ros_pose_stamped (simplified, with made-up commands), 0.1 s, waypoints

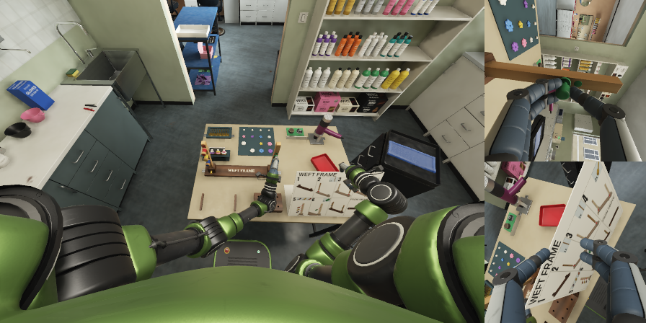R 413 -440 323, 43 -27 -86, -83 -49 -26, 45, tips 0 -32 145, 12 31 147, -12 30 147. L 556 -163 217, 97 -24 -10, 10 0 100, 9, tips 0 13 143, 12 -13 145, -12 -14 145. Base. Camera 92 1 956, 52 2 -86, 4 -100 0
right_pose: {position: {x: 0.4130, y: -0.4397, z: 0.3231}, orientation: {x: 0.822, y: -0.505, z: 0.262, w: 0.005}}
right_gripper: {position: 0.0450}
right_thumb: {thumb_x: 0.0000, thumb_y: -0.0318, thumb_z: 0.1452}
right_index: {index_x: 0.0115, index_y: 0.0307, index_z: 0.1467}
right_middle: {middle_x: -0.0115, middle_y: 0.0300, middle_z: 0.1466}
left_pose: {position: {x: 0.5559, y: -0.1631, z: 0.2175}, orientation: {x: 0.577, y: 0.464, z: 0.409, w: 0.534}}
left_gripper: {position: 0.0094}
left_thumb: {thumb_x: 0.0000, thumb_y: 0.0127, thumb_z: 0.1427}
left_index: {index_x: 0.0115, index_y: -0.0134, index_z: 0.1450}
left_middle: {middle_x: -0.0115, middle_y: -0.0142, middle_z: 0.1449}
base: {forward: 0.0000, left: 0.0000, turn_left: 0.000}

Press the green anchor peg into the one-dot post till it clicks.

right_pose: {position: {x: 0.4187, y: -0.4396, z: 0.3210}, orientation: {x: 0.824, y: -0.502, z: 0.262, w: 0.006}}
right_gripper: {position: 0.0461}
right_thumb: {thumb_x: 0.0000, thumb_y: -0.0324, thumb_z: 0.1459}
right_index: {index_x: 0.0115, index_y: 0.0310, index_z: 0.1465}
right_middle: {middle_x: -0.0115, middle_y: 0.0303, middle_z: 0.1466}
left_pose: {position: {x: 0.5523, y: -0.1636, z: 0.2162}, orientation: {x: 0.576, y: 0.466, z: 0.409, w: 0.533}}
left_gripper: {position: 0.0000}
left_thumb: {thumb_x: 0.0000, thumb_y: -0.0147, thumb_z: 0.1270}
left_index: {index_x: 0.0115, index_y: 0.0101, index_z: 0.1339}
left_middle: {middle_x: -0.0115, middle_y: 0.0083, middle_z: 0.1348}
base: {forward: 0.0002, left: 0.0000, turn_left: 0.000}
